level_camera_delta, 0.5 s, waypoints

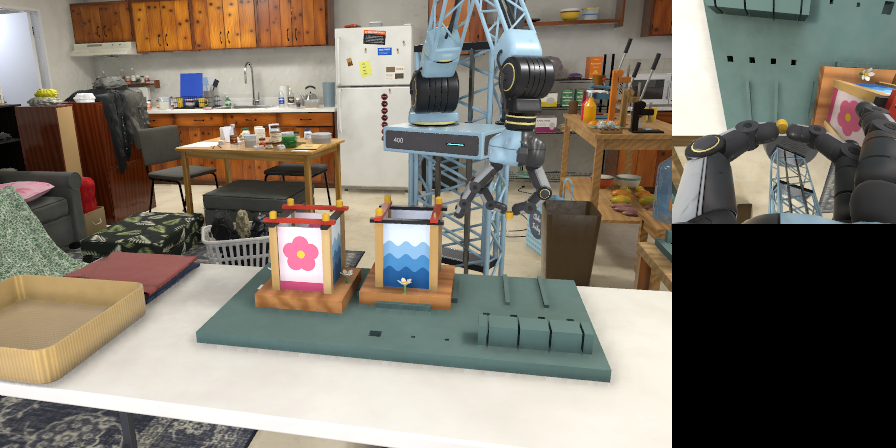R 357 315 1158, -7 100 1, -97 -7 24, 8, tips 0 -19 158, 30 100 173, 0 13 160, -30 100 174. Base. Camera 542, -1 27 96, 100 3 0

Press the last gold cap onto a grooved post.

R402465502499500501492t500502499i500500500m500496498r500500500 B500500500
